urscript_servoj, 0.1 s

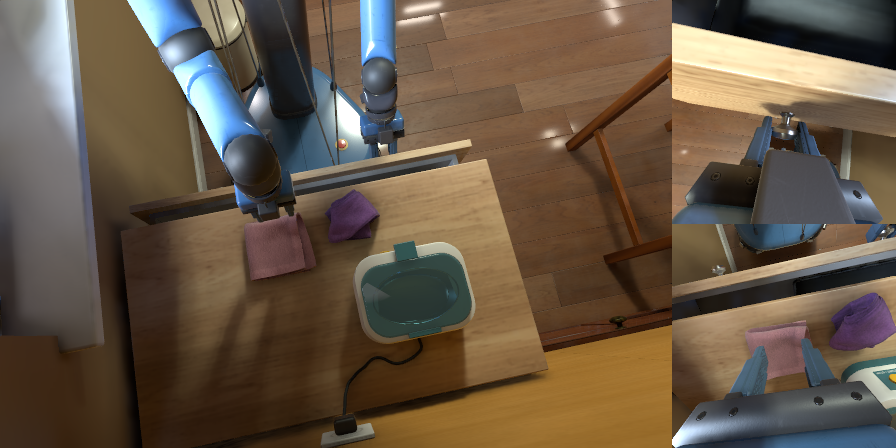R joints -18 15 103 -1 -113 18, 509 -79 279, 8 1 -100, 0 100 1, 48. L joints -10 -25 96 -8 -38 15, 372 187 55, 55 0 -84, 0 -100 0, 34. Torso joints 833. Base. Camera 760 -6 1151, -23 4 -97, 20 98 0
servoj([-0.3205, 0.2596, 1.8041, -0.0171, -1.9767, 0.3139]) # right
rq_move(125) # right
servoj([-0.1675, -0.4373, 1.6685, -0.1478, -0.6557, 0.2588]) # left
rq_move(162) # left
set_torso([0.833])
set_base([0.000, 0.000, 0.0000])

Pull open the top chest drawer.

servoj([-0.3168, 0.2753, 1.7703, -0.0154, -1.9638, 0.3112]) # right
servoj([-0.1577, -0.4266, 1.6559, -0.1325, -0.6715, 0.2372]) # left
rq_move(254) # left
set_base([-0.052, 0.000, 0.0015])
